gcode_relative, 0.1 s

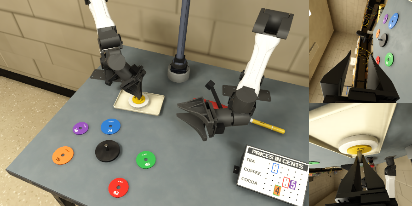R 200 -137 39, 10 71 -70, -99 13 -1, 9. L 352 41 156, 29 -96 0, -1 0 -100, 44. Camera 854 60 711, -68 -14 -72, -19 98 -1

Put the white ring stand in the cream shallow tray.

T1 G91 G1 X-1.2 Y-0.8 Z-2.7 A-0.2 B0.2 C0.1 S38.1
